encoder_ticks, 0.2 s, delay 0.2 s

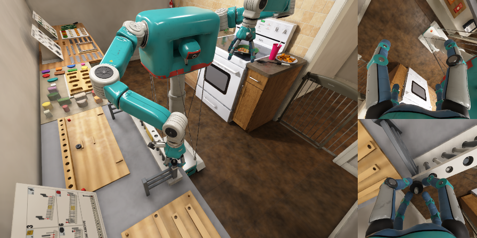R joints 62 55 -72 78 -98 75 110, 518 -341 161, 0 -1 -100, -26 96 -1, 32, tips 0 -23 123, 22 0 123, 0 23 123, -23 0 123. L joints 97 57 -63 122 -67 96 -2, 330 151 445, 0 0 -100, 0 -100 0, 126, tips 0 73 123, 73 0 123, 0 -73 123, -73 0 123. Torso joints 666. Base. Camera 836 -542 764, -60 41 -69, 54 84 3
2752,2676,1225,2940,935,2902,3303,32,0,-23,123,22,0,123,0,23,123,-23,0,123,3147,2696,1330,3437,1283,3138,2029,126,0,73,123,73,0,123,0,-73,123,-73,0,123,666,0,0,2048

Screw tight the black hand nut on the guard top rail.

2762,2680,1206,2941,943,2892,2721,38,0,-26,122,25,0,123,0,25,123,-26,0,123,3147,2696,1330,3437,1284,3138,2029,126,0,73,123,73,0,123,0,-73,123,-73,0,123,666,0,0,2048
